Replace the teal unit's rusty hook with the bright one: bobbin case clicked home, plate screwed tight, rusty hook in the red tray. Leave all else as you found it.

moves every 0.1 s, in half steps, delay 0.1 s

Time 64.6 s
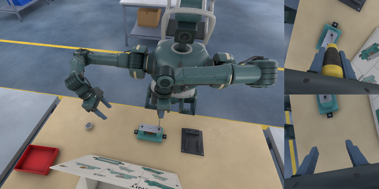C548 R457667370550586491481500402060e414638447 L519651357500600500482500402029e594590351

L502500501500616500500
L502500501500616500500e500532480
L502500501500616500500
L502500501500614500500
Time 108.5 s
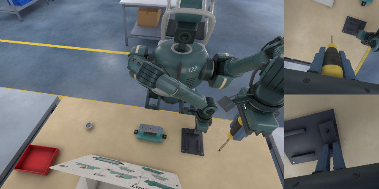C548 R571697361500600500518500598008e507602367 L567609310500600500513500599029e613577365

R500500500e503496502
hold
hold
hold
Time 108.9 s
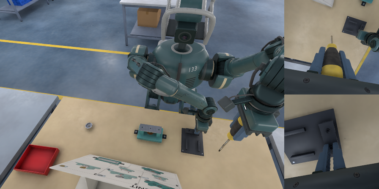C548 R571697361500600500518500598008e506603366 L567609310500600500513500599029e613577365

hold
hold
R500500500500500500509
hold
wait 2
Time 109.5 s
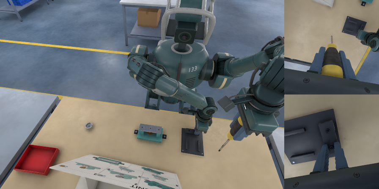C548 R571697361500600500518500598016e506603366 L567609310500600500513500599029e613577365

R500494500
R500480500
R497464500
R492448501
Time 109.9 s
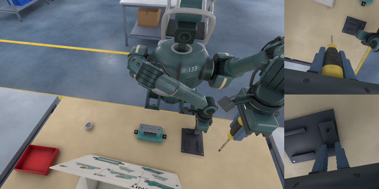C548 R571694361500600500518500598017e505601367 L567609310500600500513500599029e613577365

R477446501500500500537
R448458500
R417474499
R401486497
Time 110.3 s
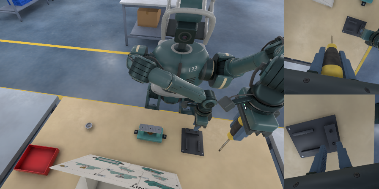C548 R563684361500600500518500598031e493595369 L567609310499600500513500599029e613577365

R394492499e406480520
R392496498
R392496498
R394496499502502501500
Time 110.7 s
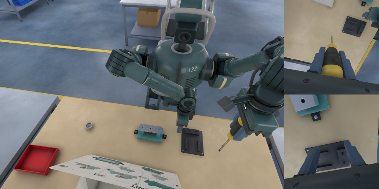C548 R543683360501600500518500598053e477592372 L567609310500600500513500599029e613577365

R392494498
R394494499e407502549
R407496499e422504549
R434498499
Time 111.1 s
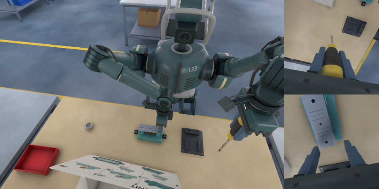C548 R517682360501600500519500598054e452593383 L567609310500600500513500599029e613577365

R460498498
R481498499
hold
hold
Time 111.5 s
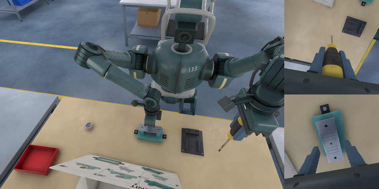C548 R510681360500600500519500598054e447594387 L567609310500600500513500599029e613577365

R500514500
R500526500500498500500
R500532500500496500500
R498528499
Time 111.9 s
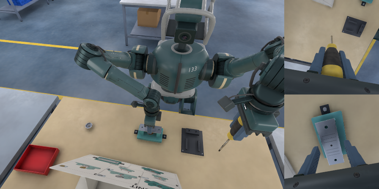C548 R510685360500600500518500598054e448596384 L567609310500600500513500599029e613577365

R500518500
hold
R500500500
R498500499500500500460
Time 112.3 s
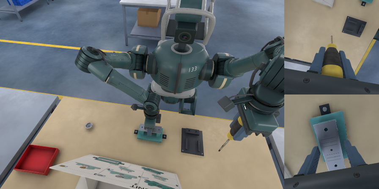C548 R510688360500600500518500598054e448597383 L567609310500600500513500599029e613577365

R498500499500500500460
R500500500500500500460
R500500500500500500460
R500500500500500500490
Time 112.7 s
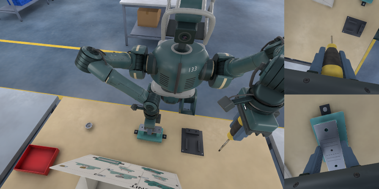C548 R509688359500600500517500598039e448597383 L567609310500600500513500599029e613577365

R500500500500500500490
R500498500500500500490
hold
hold
R500500500
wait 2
R502484501
R502470501
R511466498
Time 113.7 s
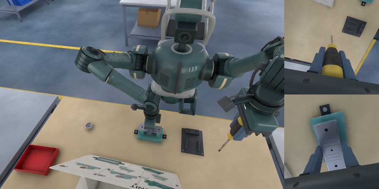C548 R510686360500600500517500598039e447596385 L567609310500600500513500599029e613577365

R528472493
R555486483e551484470
R579504473e577492452
R594514470e590504444
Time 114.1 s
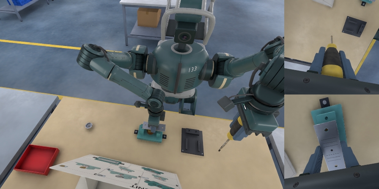C548 R518682357500600500518500598039e457593379 L567609310500600500513500599029e613577365

R600518469e593512447
R601516470498502499500
R604516469
R602518468
